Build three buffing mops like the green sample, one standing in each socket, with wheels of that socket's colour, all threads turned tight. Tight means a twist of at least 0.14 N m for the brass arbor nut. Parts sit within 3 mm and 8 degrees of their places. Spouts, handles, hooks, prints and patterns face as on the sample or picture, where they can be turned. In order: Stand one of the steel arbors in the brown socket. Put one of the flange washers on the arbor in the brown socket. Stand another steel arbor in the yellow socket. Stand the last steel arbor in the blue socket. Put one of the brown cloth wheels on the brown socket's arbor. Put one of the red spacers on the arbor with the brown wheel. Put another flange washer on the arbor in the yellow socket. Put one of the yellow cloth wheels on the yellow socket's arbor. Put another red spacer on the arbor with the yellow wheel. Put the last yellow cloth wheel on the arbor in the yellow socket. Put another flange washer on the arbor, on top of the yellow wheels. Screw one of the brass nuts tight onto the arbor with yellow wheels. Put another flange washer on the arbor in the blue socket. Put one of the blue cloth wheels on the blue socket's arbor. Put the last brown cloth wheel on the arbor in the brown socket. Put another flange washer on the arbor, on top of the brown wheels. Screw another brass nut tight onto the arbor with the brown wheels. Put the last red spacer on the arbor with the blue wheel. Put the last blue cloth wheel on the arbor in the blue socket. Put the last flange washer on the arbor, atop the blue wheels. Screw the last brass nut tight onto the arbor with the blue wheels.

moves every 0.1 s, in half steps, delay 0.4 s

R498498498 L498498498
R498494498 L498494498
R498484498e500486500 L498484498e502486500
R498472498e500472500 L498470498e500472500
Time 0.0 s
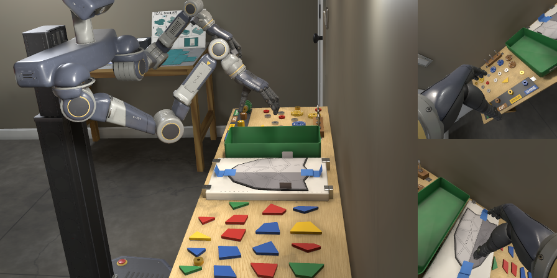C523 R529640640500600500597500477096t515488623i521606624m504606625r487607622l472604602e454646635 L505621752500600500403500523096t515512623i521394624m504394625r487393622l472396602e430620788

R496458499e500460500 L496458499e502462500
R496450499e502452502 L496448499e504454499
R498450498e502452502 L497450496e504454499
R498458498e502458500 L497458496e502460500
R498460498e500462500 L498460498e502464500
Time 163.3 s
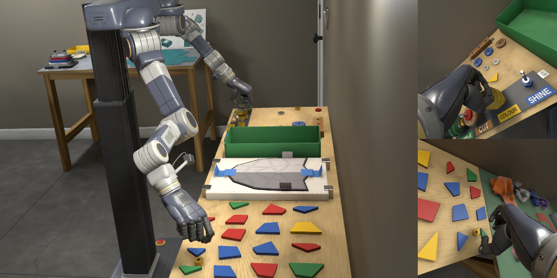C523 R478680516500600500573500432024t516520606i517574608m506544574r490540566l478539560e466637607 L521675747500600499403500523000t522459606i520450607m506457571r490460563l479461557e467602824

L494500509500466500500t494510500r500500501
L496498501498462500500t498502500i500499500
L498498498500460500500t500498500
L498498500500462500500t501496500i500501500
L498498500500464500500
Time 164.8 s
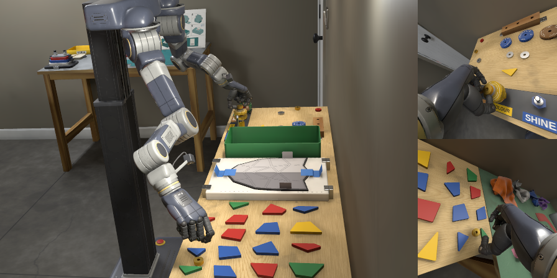C523 R478680516500600500573500432024t516520606i517574608m506544574r490540566l478539560e466637606 L518676751500600500411500454018t516476606i517430608m506457574r490460566l479461559e459631809

L500500502t500501500i500503500
L501500504t500495497i501507496m500500499r500500499l500500499
L503500506t501486494i503513492m500500497r500500497l500500497
L507500507t502481491i504517489
L509500506m500500497r500500497
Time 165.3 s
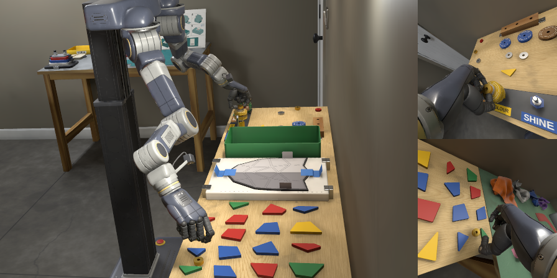C523 R478680516500600500573500432024t516520606i517574608m506544574r490540566l478539560e466637606 L518675750500600500411500454012t517473607i518437609m506457574r490460566l479461559e459632808

L512500508t502481491i504519489m500500497r500500497l501499498
L514500510m500500497l501499498
Lm500500497r500500497l501499498
Lm500500497r500500497l500500498
hold
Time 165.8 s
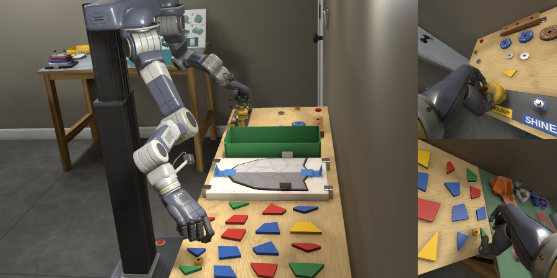C523 R477680516500600500573500432024t516520606i517574608m506544574r490540566l478539560e466637606 L519676751500600500411500454009t518471605i518438608m506457571r490460562l479461557e459632808

Lm500500497r500499497l500500498
L510502508500502500500
L512502508500512500500
L512502508500524500500m500499498r499499499l500499499
L513502506500530498500
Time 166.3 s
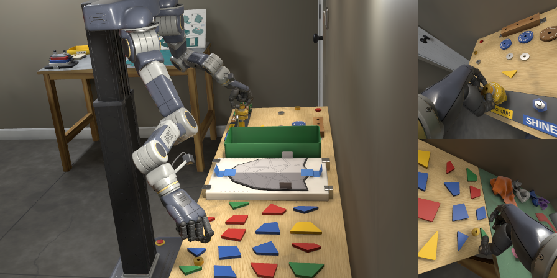C523 R477680516500600500573500432024t516520606i517574608m506544574r490540566l478539560e466637607 L520675751500600500411500454009t518471606i518439608m506457566r490460559l479460553e459631809

L513502506500530498500
L513502504500530500500m500499499r500498499l500499499
L513502504502526500500e510460525
L513502504500516498500
hold
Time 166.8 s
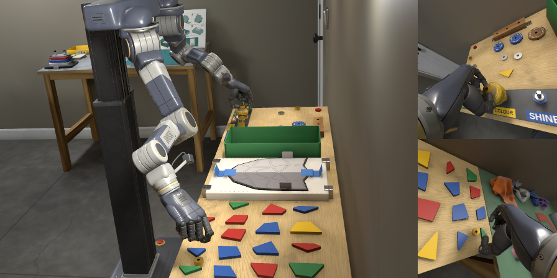C523 R477680516500600500573500432024t516520606i517574608m506544574r490540566l478539560e466637607 L520675751500600500404500472009t520471606i518439608m506456563r490458556l478459552e459625814

hold
L513500504502504500500
L514500501502516500500t497481491
L514502501500528500500
L514502501500522498500t498480491
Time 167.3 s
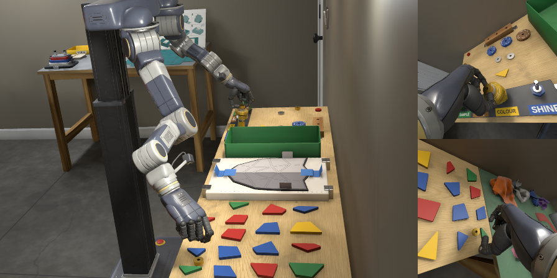C523 R477680516500600500573500432024t516520606i517574608m506544574r490540566l478539560e466637607 L520676751500600499401500487010t521471606i518439608m506455562r490457556l478458551e459617819

hold
hold
L502502502500500500500
hold
L506502501
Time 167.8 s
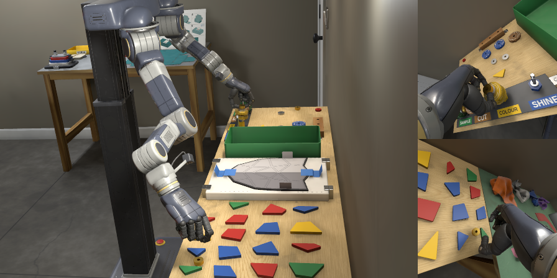C523 R477680516500600500573500432024t516520606i517574608m506544574r490540566l478539560e466637606 L520676751500600500400500501010t522471606i518439609m506455562r490457556l478458551e460612821

hold
L500500502500500500500
hold
hold
hold
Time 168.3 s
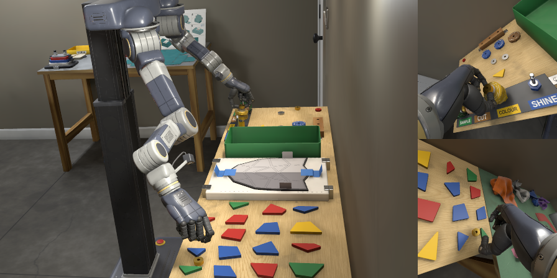C523 R477680516500600500573500432024t516520606i517574608m506544574r490540566l478539560e466637606 L520675751500600500400500501010t522471606i518439609m506455562r490457556l478458551e459612822

L500500502500500500500
hold
hold
hold
hold
L510502500500494500500t499489495i502511494
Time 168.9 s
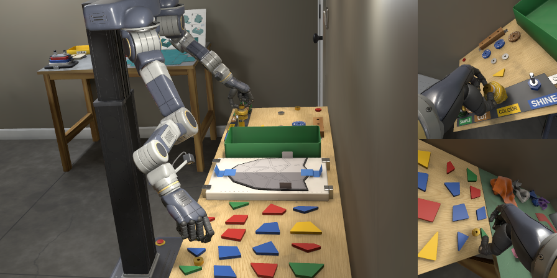C523 R477680516500600500573500432024t516520606i517574608m506544574r490540566l478539560e466637606 L520675751500600500400500500010t522471606i518439609m506455562r490457556l478458551e459612822

L516502501500486498500t500499500i500501500
L517502503500482498500t500501500i500499500
L511502504502482500500t499503500i499497500
L502504502502482500500t499503499i500496500
L492504501500484500500t498504499i499492500m500501502r500501502l500501501
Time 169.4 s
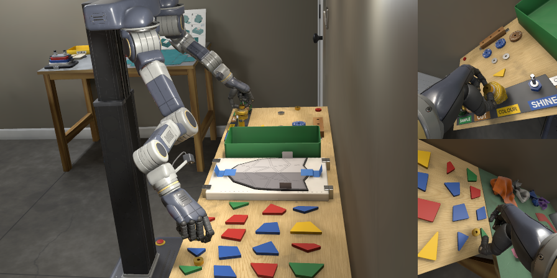C523 R477680516500600500573500432024t516520606i517574608m506544574r490540566l478539560e466637606 L520675751500600500400499497010t522471607i518439609m506455562r490457556l478458551e459613821

L486500501500490500500t496504499i499494499m500501507r500502504l500502504
L482496499500496500500t495503499m500502507r500504505l501503504
L484496499t496501499i500499499m500501507r500502506l501501505
Lt499497500m500500505r500500504
Lm500499504r500499503l500500503
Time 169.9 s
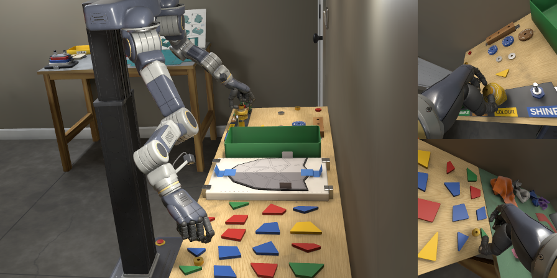C523 R478680516500600500573500432024t516520606i517574608m506544574r490540566l478539560e466637606 L520676751500600500402500482019t521477607i517432609m506456563r490457557l478459551e459620817

Lr500500502l500501502
Lt500497500i500504500m500500502r500500503l500501503
L498502500t500496500i500505500
L498502500t500496500
Lt500497500i500505500
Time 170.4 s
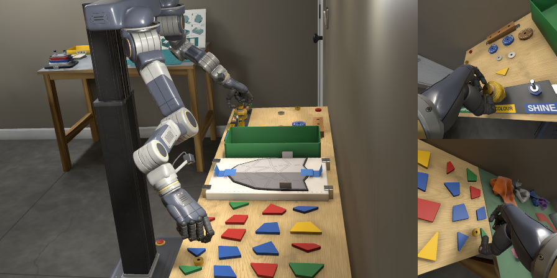C523 R478680516500600500573500432024t516520606i517574608m506544574r490540566l478539560e466637606 L518675750500600500402500481019t517477606i517430608m506456573r490459564l478461557e458621817

L500500502t500498500i500505500
L502500502t500501500i500501500
L505500503t500495497i501506496m500500498r500500499l501499498
L509502503t501486494i502513493m500500497r500500497
L511500504t502481491i504517490m500500497l501500497
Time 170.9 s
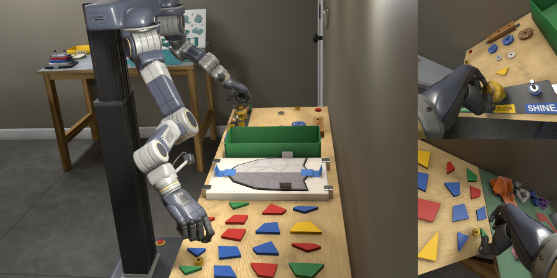C523 R478680516500600500573500432024t516520606i517574608m506544574r490540566l478539560e466637606 L518676750500600500402500481012t517473607i517435608m506457574r490459566l478461560e458621817

L511500504m500500497r500500497l501500497
L513500504t502480491i504518490m500500497r500500497
L513500504t502481492m500500497r500500497l501500498
Lm500500497r500500497l500500498
Lm500500497r500500497l500500498
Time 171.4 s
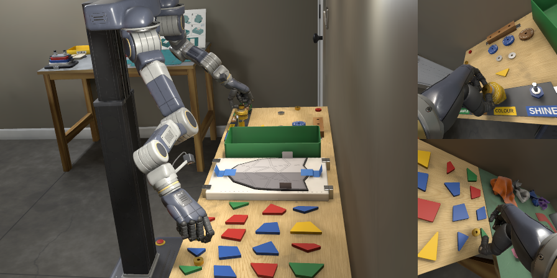C523 R477680516500600500573500432024t516520606i517574608m506544574r490540566l478539560e466637606 L520676750500600500402500481009t518471605i518438607m506457571r490459564l479461557e459621817

hold
Lm500500497r500499497l500499498
L511502504500512500500
L513502504500524500500
L513502504500530500500m500499498r499499499l500499499
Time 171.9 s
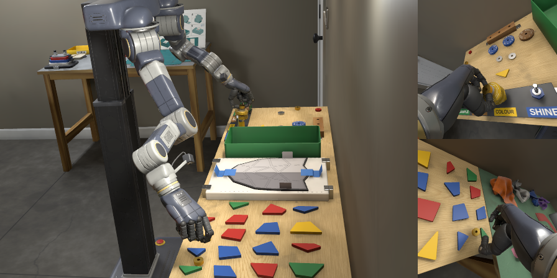C523 R477680516500600500573500432024t516520606i517574608m506544574r490540566l478539560e466637606 L520676750500600500402500481009t518471606i518439608m506456567r490460559l479461554e459621816

L513502502500530498500
L513500502500530498500
L512500500500530500500t497480490r500499499l500499499
L512500500500518500500
L510500500500506498500
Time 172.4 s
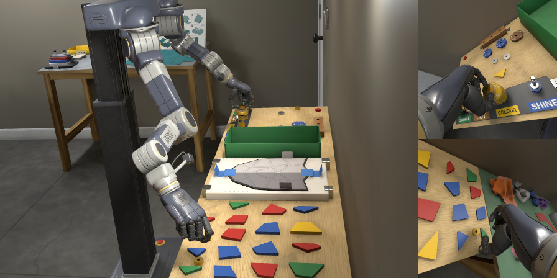C523 R477680516500600500573500432024t516520606i517574608m506544574r490540566l478539560e466637607 L521676750499600500400499499010t521472606i518439608m506456563r490458557l479459552e459615820

hold
hold
L502502502500500500500
hold
Lt495481491i504518488m500499500
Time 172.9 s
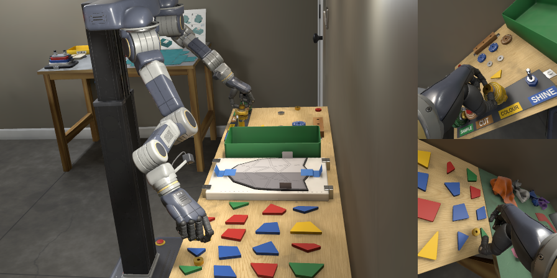C523 R477680516500600500573500432024t516520606i517574608m506544574r490540566l478539560e466637606 L521676750500600500401500515010t523472606i518439608m506455563r490457556l478458551e460607823

hold
Lt496483493i504516490
L508502501500496500500t498493497i502507496
L514502499500488500500t501500500i500500501m500501500
L514502501502484498500t500502500i500498500
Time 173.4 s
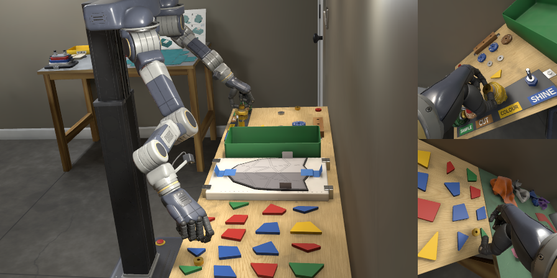C523 R477680516500600500573500432024t516520606i517574608m506544574r490540566l478539560e466637606 L520676750500600500401500514010t522471606i518439608m506455563r490457556l478458551e460607823

L511502502502482498500t499503499i499497500
L501502504500480500500t498503500i499496499
L492502503500482500500t496504500i499493500m500501504r500500503l500501503
L484500501500490500500t495503499m500501506r500501504
L480498500500496500500t494502498i500497499m500499507r500502507l501502506
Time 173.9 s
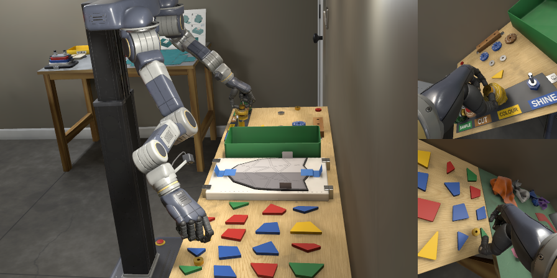C523 R477680516500600500573500432024t516520606i517574608m506544574r490540566l478539560e466637606 L521676750500600500400500505013t524475608i518438609m506455563r490457556l478458551e460611822

L484496501t496500499i500499499m500500506l500501503
Lt499497500m500500505r500500504l500500503
Lm500501504r500500502l500500502
Lr500500502
Lt500498500i500502500r500501502l501501503
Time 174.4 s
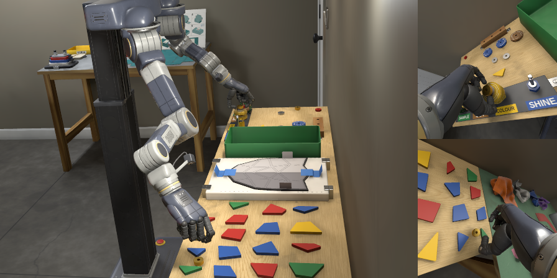C523 R478680516500600500573500432024t516520606i517574608m506544574r490540566l478539560e466637606 L518676750500600500400500495021t517479606i517431608m506456569r490459561l478460555e457616820

Lt500496500i500505500l501501502
Lt500496500
Lt501496500i501505500
Li501505500
Lt500501499i500502499
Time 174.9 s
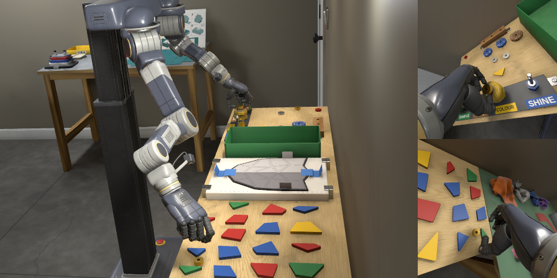C523 R478680516500600500573500432024t516520606i517574608m506544574r490540566l478539560e466637606 L518675750500600500400500495017t517476606i517431608m506457574r490460565l478461559e456616820

Lt500493497i501508496m500500498r500500498l500500498
Lt501485493i503514492m500500497r500500497
Lt502481492i504516491m500500497l501500497
L500500500i503516491m500500497r500500497
L500500500500500500500t503481491i500519489m500500497r500500497l501499497
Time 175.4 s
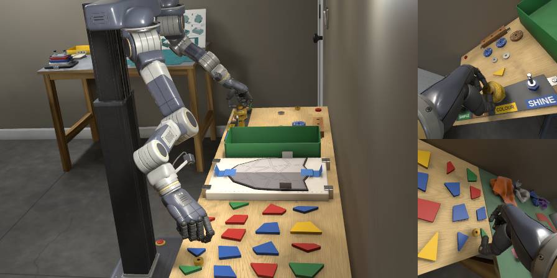C523 R478680516500600500573500432024t516520606i517574608m506544574r490540566l478539560e466637606 L518675750500600500400500495013t517474606i518436608m506457574r490460566l479461560e456616820

L502500498t504481491m500500497
L504502501m500500497r500500497l500500498
L509504503m500500497l500500498
L513504504m500500497r500499497l500500498
L515504503t503480490i504520489m500500497l500499498
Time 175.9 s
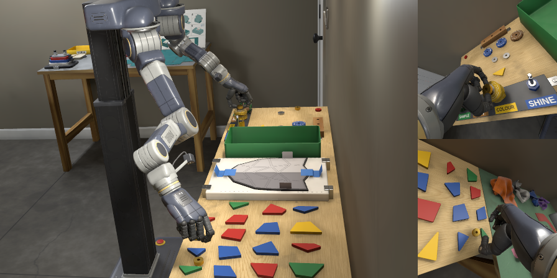C523 R478680516500600500573500432024t516520606i517574608m506544574r490540566l478539560e466637606 L518675750500600500400500495010t515471606i519436608m507457569r490460561l479460555e456616820

L515502503m500499498
L515502503m500499498r499499499l500499499
Ll500499499
hold
Lm500499499r500499499l500499499
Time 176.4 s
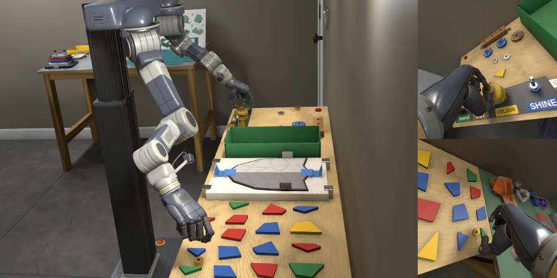C523 R477680516500600500573500432024t516520606i517574608m506544574r490540566l478539560e466637607 L520676750500600500400500495009t518471606i518438608m507457564r490459558l479460552e458617819

hold
hold
L511502502500514500500
L510502500500526500500
L512502500500530500500
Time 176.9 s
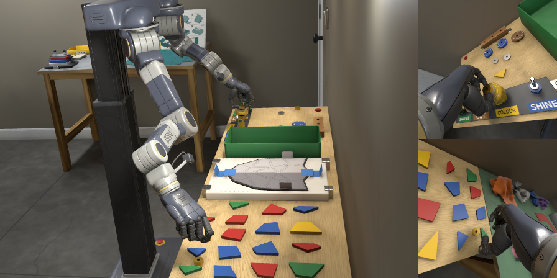C523 R477680516500600500573500432024t516520606i517574608m506544574r490540566l478539560e466637606 L520675750500600500400500495010t519471606i518438608m507455563r490458556l478458551e458617819

L512504500500532500500
L510502498500532500500
L510502498500530500500e525450514
L510502498500518500500e520468509
L511504502500506500500e511486504
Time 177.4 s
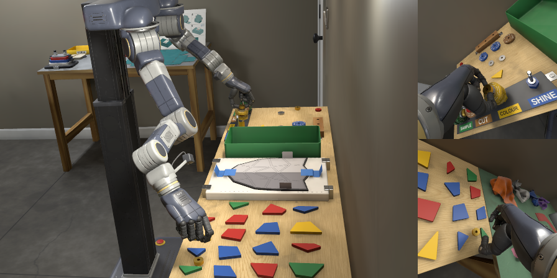C523 R477680516500600500573500432024t516520606i517574608m506544574r490540566l478539560e466637607 L521675750500600500401500512010t522472606i518438608m507455562r490458556l478458551e459610822

Lt496479490i504518488r500499500
hold
L500500502
hold
hold
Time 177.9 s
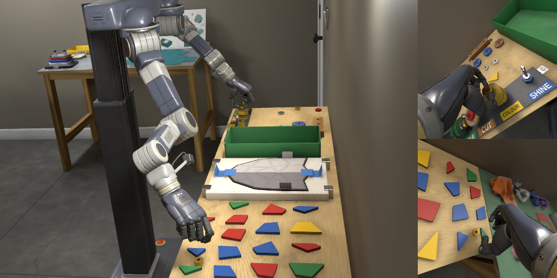C523 R477680516500600500573500432024t516520606i517574608m506544574r490540566l478539560e466637606 L521675749500600500404500529010t523472607i518440608m507455562r490458556l478458551e463601825

hold
hold
L508502513500492500500t498488495i502511493
L512504512500484500500t499497499i500503499
L510504512502480500500t500501500i500499500
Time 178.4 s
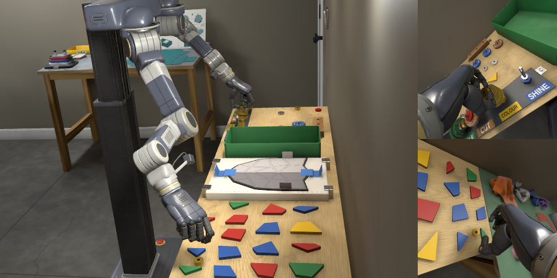C523 R477680516500600500573500432024t516520606i517574608m506544574r490540566l478539560e466637606 L520675748500600500404500529006t522469606i518442607m507455562r490457556l478458551e463602825

L508504513502478500500t499503500i499497500
L498502513502480500500t497504499i499494500
L490502512500484500500t497505499i499492500m500500501r500500501l500500501
L483500509500490500500t495508501i499491500m500501505r500501502l501502503
L481498507t492507501m500502507r500502506l501503504
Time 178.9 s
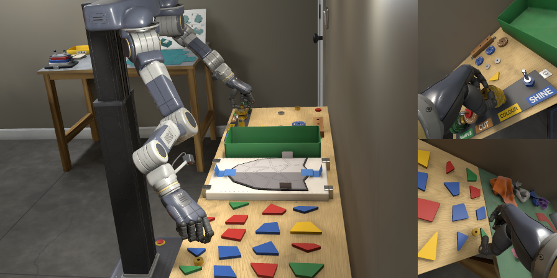C523 R477680516500600500573500432024t516520606i517574608m506544574r490540566l478539560e466637606 L521676748500600500402500518007t525470607i518442607m507455562r490457556l478458551e461606824

L487498504t494503500m500502507r500501504l500501503
L494498501t497497499m500500506l500501502
Lm500500505r500500502l500500502
hold
L498496500t500504500i499495500r500500502l500500502
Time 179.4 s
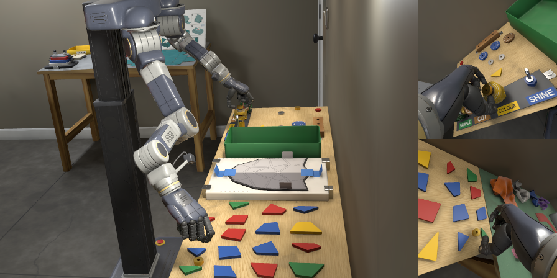C523 R478680516500600500573500432024t516520606i517574608m506544574r490540566l478539560e466637607 L518676750500600500400500508022t518480607i517431607m507456568r490459560l479460554e456611822

L498484500t499506500i499494500r500500502
L504472501r500500502l501500502
L526466497498504500500t500502500r500500502
L549468491496506501500l501500502
L571488487496506501500r500501501e570490494
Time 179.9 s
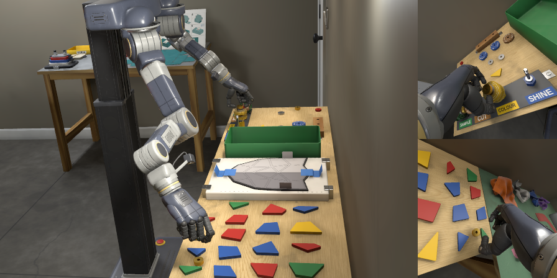C523 R478680516500600500573500432024t516520606i517574608m506544574r490540566l478539560e466637607 L518675750500600500400500508022t517479606i517428607m507457574r490459563l478461557e456611822

L585512485496506501500r500501501e575498487
L585532485496508501500
L577546486494508501500
L571556487494508499500
L567560488496508499500
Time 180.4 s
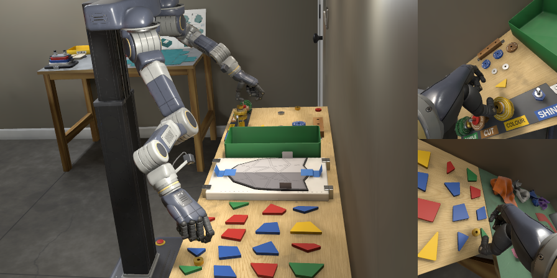C523 R478680516500600500573500432024t516520606i517574608m506544574r490540566l478539560e466637606 L531669747499600498401500513027t516482606i516424607m507457574r490459566l479461559e467607823

L561562489496506499500e546518471
L551562491496506499500
L534554496
L516542499498502498500
L502524502
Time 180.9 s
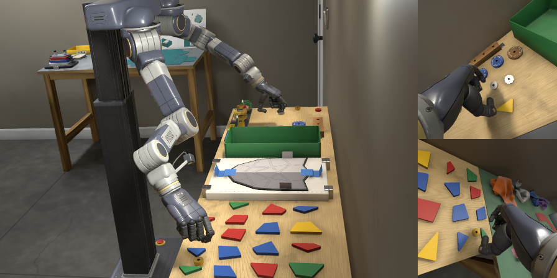C523 R478680516500600500573500432024t516520606i517574608m506544574r490540566l478539560e466637606 L552683743498600494402499520027t516482606i516424607m507457574r490460566l479461560e483611816

hold
L498500502
hold
L498500500t500497500i500503500
L498508500t500496499i501504499r500500499l500500499
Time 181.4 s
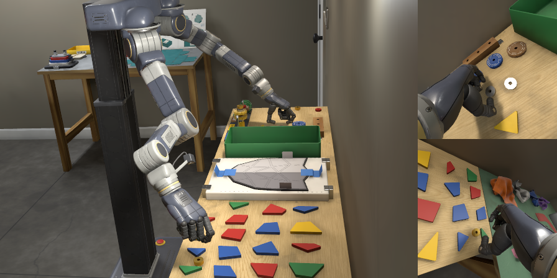C523 R478680516500600500573500432024t516520606i517574608m506544574r490540566l478539560e466637606 L559694742498600492403500523027t516482606i516424607m507457574r490460566l479461560e488615811

L498514502t500497500i500503500r499500500l500501500
L498516502t500496499i500504499m500500499r500500499l500500499
L498516500t500500501i500500501m500500501r500500501l500500501
L498512500t500498500i500503500m500500499r500500499l500500499
L500508502t500502501i499498501m500500501r500500501l500500501
Lt500501500i500499500
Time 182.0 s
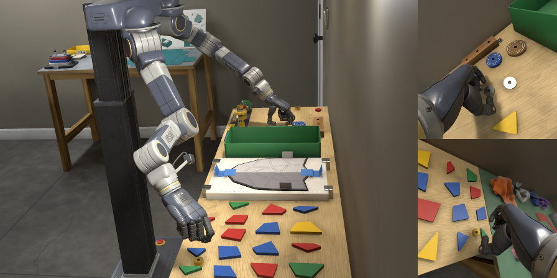C523 R478680516500600500573500432024t516520606i517574608m506544574r490540566l478539560e466637606 L559696742498600491403500523022t516479606i517428607m507457574r490460566l479461559e488617810

L498500500i500498500
hold
hold
Lt501496500i500504500
Lt501495500i500505500
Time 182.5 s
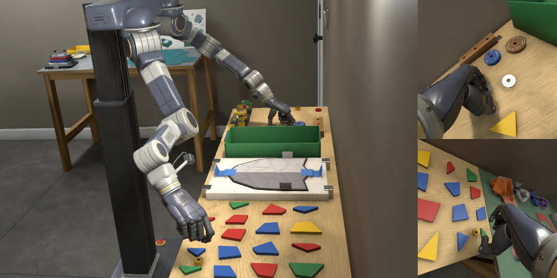C523 R478680516500600500573500432024t516520606i517574608m506544574r490540566l478539560e466637606 L559699742498600492403500523021t516478607i517428608m507457574r490460566l478461560e488619809

hold
Li500505500
Lt500502500i500501500l500500499
Lt500499499i501503499m500500498r500500498l501500498
Lt500498498m500500497r500500497l501500497
Lt500495498i501504498m500500497
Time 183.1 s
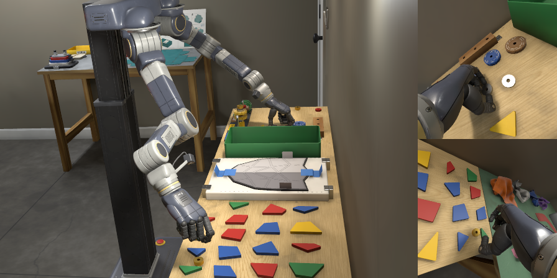C523 R478680516500600500573500432024t516520606i517574608m506544574r490540566l478539560e466637606 L559699742498600492403500523016t517475607i517432608m507457574r490460566l478461560e488619809

Lt500496499i500505499m500500497r500500497l501500497
Lm500500497r500500497
Lm500500497r500500497l500500498
Lm500500497r500500497l500500498
hold
L498498502m500500497r500499497l500499498
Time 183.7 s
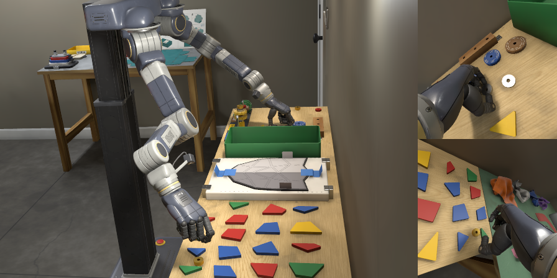C523 R478680516500600500573500432024t516520606i517574608m506544574r490540566l478539560e466637606 L559699742498600492403500523015t517474606i518433607m507457571r490460563l479461557e488619809

L496488501
L491474497500502500500
L479460494500508500500i501505498m500499498r499499499l500499499e505468515
L461452489500516500500
L440450480500522500500
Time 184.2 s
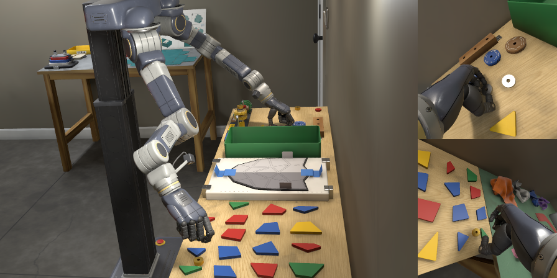C523 R478680516500600500573500432024t516520606i517574608m506544574r490540566l478539560e466637606 L559699742498600492403500523014t517474606i517433608m507457567r490460559l479461554e488619809

L422452471500526500500r500498499l500499499
L413450469500530502500
L411450467500530502500e498452521
L411450467500530500500
L413452469500530500500
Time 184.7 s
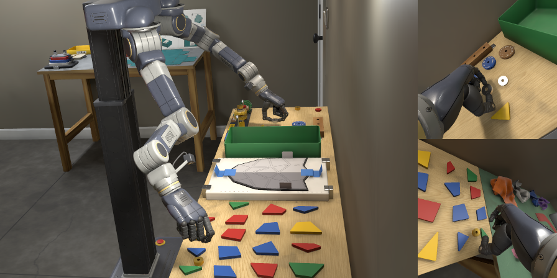C523 R478680516500600500573500432024t516520606i517574608m506544574r490540566l478539560e466637606 L551688739497600492406500533015t517474606i517433608m507456564r490459557l478459552e486611814

L420456472498528502500
L428468474498524502500
L448492481500516500500
L467512488500508500500
L483512495
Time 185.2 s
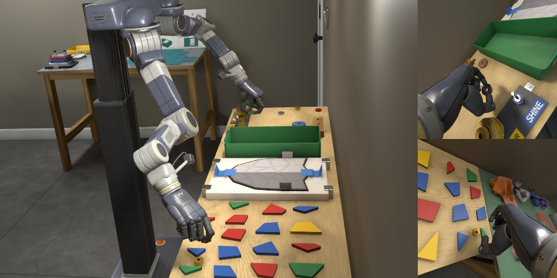C523 R478680516500600500573500432024t516520606i517574608m506544574r490540566l478539560e466637606 L527674730496600493419500559015t517474606i517433608m507456564r490457557l478458551e483600820

hold
hold
hold
L498504502
L498508502
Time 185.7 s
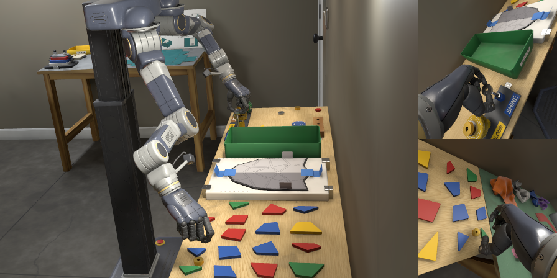C523 R478680516500600500573500432024t516520606i517574608m506544574r490540566l478539560e466637606 L514672725494600494427500569015t517474606i517433608m507456564r490457557l478458551e481600820

L498510502
L498510502
L498510502
L498510502
L498506500
hold
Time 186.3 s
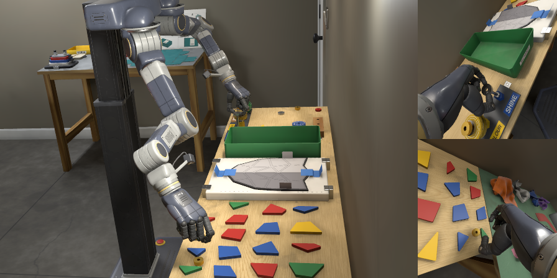C523 R478680516500600500573500432024t516520606i517574608m506544574r490540566l478539560e466637606 L514674725494600494427500569015t517474606i517433608m507456564r490457557l478458551e481601820

hold
L498508502
L498520502
L498530502
L498534502
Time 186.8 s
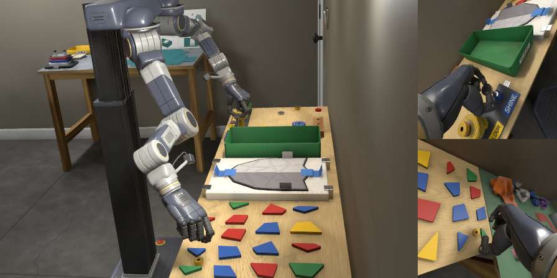C523 R478680516500600500573500432024t516520606i517574608m506544574r490540566l478539560e466637606 L514676725494600494427500569015t517474606i517433608m507456564r490457557l478458551e480603820

L498534500
L498532500
L500524502
L498518502
hold
